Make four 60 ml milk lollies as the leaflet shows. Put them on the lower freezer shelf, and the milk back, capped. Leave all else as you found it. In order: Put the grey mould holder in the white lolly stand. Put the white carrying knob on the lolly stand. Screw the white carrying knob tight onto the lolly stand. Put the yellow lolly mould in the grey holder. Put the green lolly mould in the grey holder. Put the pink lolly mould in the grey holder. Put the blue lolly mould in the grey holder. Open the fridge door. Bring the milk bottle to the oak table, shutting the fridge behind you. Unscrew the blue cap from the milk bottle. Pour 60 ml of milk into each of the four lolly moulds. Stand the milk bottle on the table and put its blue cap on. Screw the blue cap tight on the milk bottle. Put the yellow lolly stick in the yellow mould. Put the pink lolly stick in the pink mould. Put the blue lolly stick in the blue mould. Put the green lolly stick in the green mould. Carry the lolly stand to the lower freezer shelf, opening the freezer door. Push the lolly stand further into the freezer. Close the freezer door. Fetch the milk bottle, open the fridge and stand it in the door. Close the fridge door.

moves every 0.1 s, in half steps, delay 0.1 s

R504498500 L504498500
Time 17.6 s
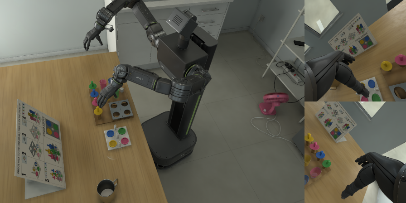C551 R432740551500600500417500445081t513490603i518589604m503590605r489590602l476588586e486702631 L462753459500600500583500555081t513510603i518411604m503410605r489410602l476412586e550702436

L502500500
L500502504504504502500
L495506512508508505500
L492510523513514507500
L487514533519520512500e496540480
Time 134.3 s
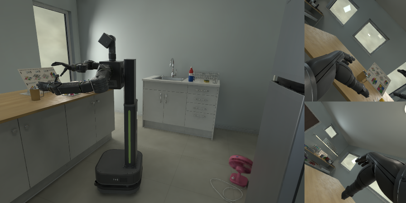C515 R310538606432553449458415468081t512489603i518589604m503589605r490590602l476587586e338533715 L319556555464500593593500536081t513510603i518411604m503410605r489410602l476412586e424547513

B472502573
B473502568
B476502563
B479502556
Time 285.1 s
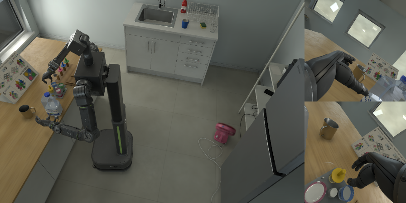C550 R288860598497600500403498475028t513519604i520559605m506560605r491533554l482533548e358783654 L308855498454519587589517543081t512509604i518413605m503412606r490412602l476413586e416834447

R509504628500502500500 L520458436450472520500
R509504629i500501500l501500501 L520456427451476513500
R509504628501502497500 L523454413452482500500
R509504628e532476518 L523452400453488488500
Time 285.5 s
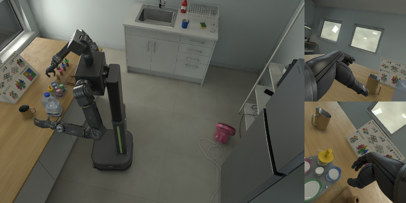C550 R289860620498600500403498476028t513519604i520560605m506560605r491533555l482533549e367779661 L311848487438537569578542547081t512509604i518413605m503412606r490412602l476413586e427833450

R508504626l500499501e524482514 L523450394453490479500
R508504626502502499500t500499500m500501500e527494512 L524448391456490476500e500366377
R509504623 L524448393456490474500
R508504612 L523448395456490474500
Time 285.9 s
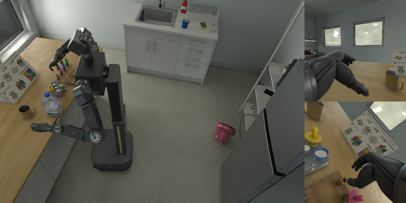C550 R290862643499600500403499476029t513519604i520560605m506560605r492533556l482533550e373776664 L315840467439561551579546540081t512509604i518413605m503412606r490412602l476413586e431816432

R506504587 L520448397454492475500e495358434
R504502557500500500500 L518448398454492475500e510402467
R502500530 L519450395453490473500e521450493
R503500512 L523452394453490473500e527482506
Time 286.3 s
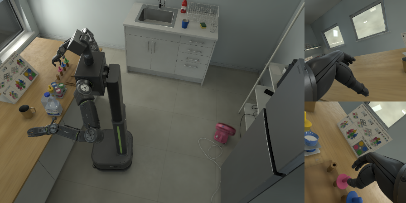C550 R291863660500600500403500477030t513518604i520560605m506561605r492533556l482532550e376779665 L319831446450583525585542531081t512509604i518413605m503412606r490412602l476413586e432789419

L526452396456492474500e524496509
L525456404458492475500e517508508
L520466421467494480500e505514506
L514476443476494486500e500516504
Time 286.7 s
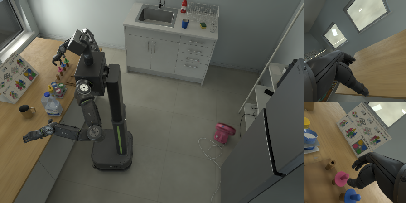C550 R291863661500600500403500477030t513518604i520560605m506561605r492533556l482532550e376779665 L323824430461592502589537525081t512508604i518413605m503412606r490412602l476413586e435789420

L508486468488496492500e499512503
hold
hold
hold
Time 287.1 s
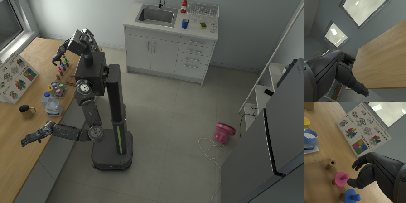C550 R291863661500600500403500477030t513518604i520560605m506561605r492533556l482532550e376779665 L324821422467594492591534524081t512508604i518413605m503412606r490412602l476413586e435791421

hold
hold
R502506499
R502516499
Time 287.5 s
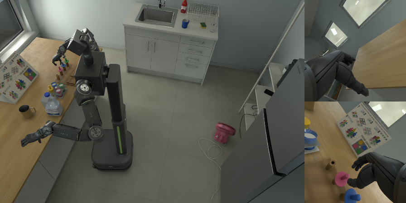C550 R291863661500600500403500477030t513518604i520560605m506561605r492533556l482532550e376779665 L325821422467594492591534524081t512508604i518413605m503412606r490412602l476413586e435791421

R502530499500502500500
R502542499
R500550500
R502552499t500502500i500497500m500497500
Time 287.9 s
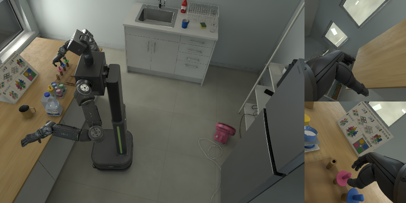C550 R291867660500600500403500478030t513518604i520560605m506561605r492533556l482532550e374781664 L325821422467594492591534524081t512508604i518413605m503412606r490412602l476413586e435791421

R502546499t500505500i500494500m500495500
R503536501
R503522501t500504500i500494500m500495500
R503510501t500504500i500494500m500495500
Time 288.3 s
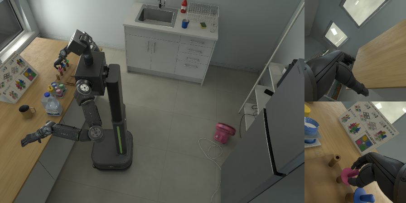C550 R291876660500600500403500478022t513522604i520555606m506556605r492533556l482532550e372787662 L324821422467594492591534524081t512508604i518413605m503412606r490412602l476413586e435791421

Ri500494500m500495500
Rt500504500i500494500m500495500
Rt500504500i500494500m500495500
Rt500504500i500494499m500495500
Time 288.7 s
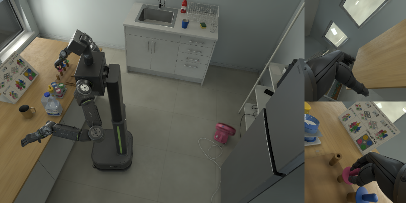C550 R291877661500600500403500478011t513526604i520548606m506550605r492533556l482532550e372788661 L325821422467594492591534524081t512508604i518413605m503412606r490412602l476413586e435791421

Rt500499500i500498499m500495500
Rt500501500i499498499m500498500
Rt501507498i499496499m499499499l500500499
R502496499t501511497i499495499m499498498r500500498l501500498
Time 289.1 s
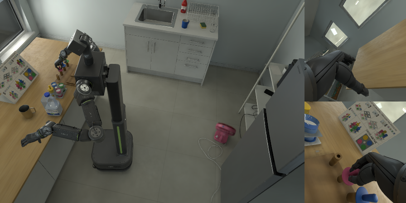C550 R291877661500600500402500478008t512525605i520546605m506546606r492533556l482532550e372788661 L324821422467594492591534524081t512508604i518413605m503412606r490412602l476413586e435791421

R502486499
R502470499i498494498m500497498r500500497l501500498
R503444501l501500498
R502422499r500500498e519450518
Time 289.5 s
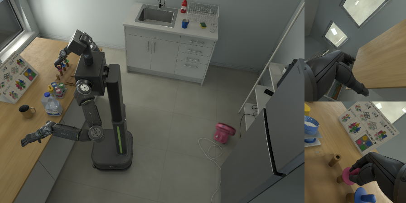C550 R291874660500600500402500478006t512527604i520545606m505547605r492533553l483532548e373785663 L324821422467594492591534524081t512508604i518413605m503412606r490412602l476413586e435791421

R503414497t501509498m500496499r500500498l500500498e521444517
R505418487t501510497i499493497m500496498r500500498l500500498e524452515
R510436467t501511497m500495498r500500498
R513456442r500500498l500501498
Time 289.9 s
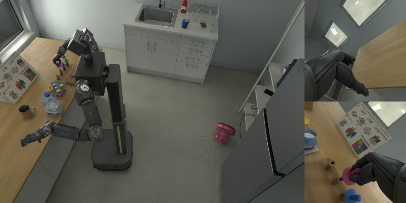C550 R291862660499600500402500478006t512527604i520545606m505547605r492533551l482533546e376778665 L325821422467594492591534524081t512508604i518413605m503412606r490412602l476413586e435791421

R518476413499498498500i498494498r500501498
R521486394
R525492384
R525492379
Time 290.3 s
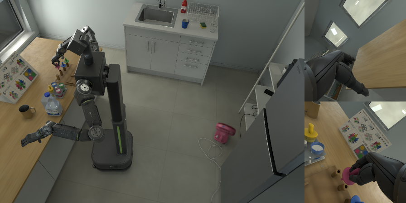C550 R294856647500600501403500477005t512528604i521545606m505547605r492534549l482534544e379774666 L324821422467594492591534524081t512508604i518413605m503412606r490412602l476413586e435791421

R525494379498498501500t502511497r500501499l500501499
R525494379
R523494380
R523496380e460512483
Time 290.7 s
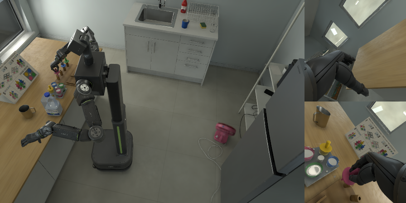C550 R299855623500600501403500476005t513528604i521545606m505547605r492535548l482534543e376776665 L325821422467594492591534524081t512508604i518413605m503412606r490412602l476413586e435791421

R524498382500498500500r499501499l500501500e451510478
R525498384e447510475
R524500391
R522502403498498501500
